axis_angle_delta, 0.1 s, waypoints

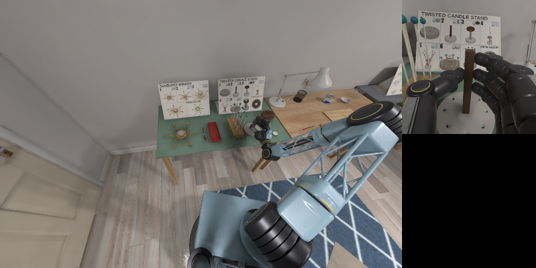R 772 -81 914, 97 24 1, 24 -97 1, 11, tips 0 -18 175, 30 16 178, 0 16 177, -30 16 178. Base. Camera 13 217 1671, 60 11 -79, 18 -98 0

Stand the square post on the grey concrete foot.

position: 0.0 0.0 -0.4; rotation: -0.13 -0.17 -0.98 0.3; gripper: 0.0; thumb: 0.0 1.2 -0.4; index: 0.0 -0.7 -0.2; middle: 0.0 -0.6 -0.2; ring: 0.0 -0.7 -0.2
base: 0.0 0.0 0.0
